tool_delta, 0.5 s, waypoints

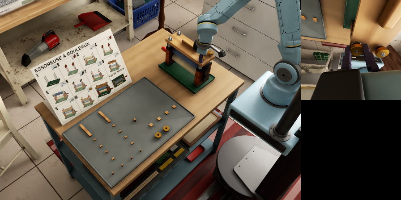R 238 959 1008, 0 100 0, 40 0 92, 26. Base. Camera 1168, 0 78 62, 100 0 0

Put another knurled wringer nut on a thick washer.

R512507500500500634474 B500500500
